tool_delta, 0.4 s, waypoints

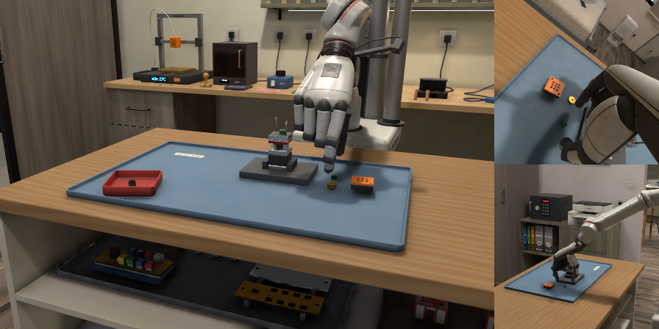R 176 257 869, 2 100 5, -38 5 -92, 44, tips 22 22 173, 21 114 178, 9 62 106, -14 57 93, -30 55 85. Base. Camera 312, 0 30 95, 100 -1 0

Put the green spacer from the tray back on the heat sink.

R499503531496499491481t502512481i503480479m500500499l500500500 B500500500
